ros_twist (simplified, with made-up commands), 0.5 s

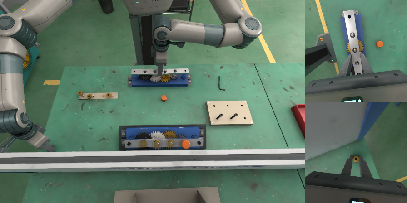R 737 -595 25, 16 -13 -98, -63 -78 0, 24. L 445 -6 92, 0 0 -100, 99 -17 0, 31. Base. Camera 933 -126 736, -44 7 -90, 18 98 -1

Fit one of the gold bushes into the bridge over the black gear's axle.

right_twist: {linear: {x: -0.073, y: 0.124, z: 0.095}, angular: {x: 0.00, y: 0.00, z: 0.00}}
right_gripper: {position: 0.001}
left_twist: {linear: {x: 0.032, y: 0.033, z: 0.077}, angular: {x: 0.00, y: 0.00, z: 0.22}}
left_gripper: {position: 0.047}
cmd_vel: {linear: {x: 0.000, y: 0.000}, angular: {z: 0.000}}
